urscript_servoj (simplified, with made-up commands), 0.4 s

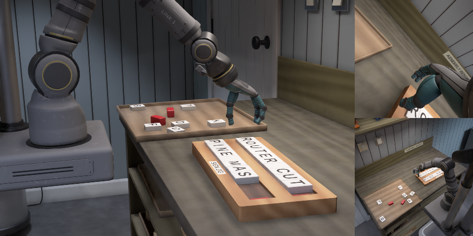R joints -9 18 -12 118 24 9 -24, 517 2 72, -1 -1 -100, 100 0 -1, 55, tips 13 6 104, 18 73 105, 4 73 105. Torso joints 518. Base. Camera 91 -1162 369, 21 95 -23, 98 -22 -3
servoj([-0.1627, 0.3082, -0.2071, 2.0587, 0.4226, 0.1549, -0.4103])
rq_move(82)
set_thumb([0.013, 0.006, 0.104])
set_index([0.018, 0.073, 0.105])
set_middle([0.004, 0.073, 0.105])
set_torso([0.518])
set_base([0.000, 0.000, 0.0000])

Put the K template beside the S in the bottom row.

servoj([-0.9336, 0.4772, -0.6601, 1.9569, 0.2642, 0.1956, 0.1559])
set_thumb([0.012, 0.006, 0.104])
set_index([0.018, 0.074, 0.105])
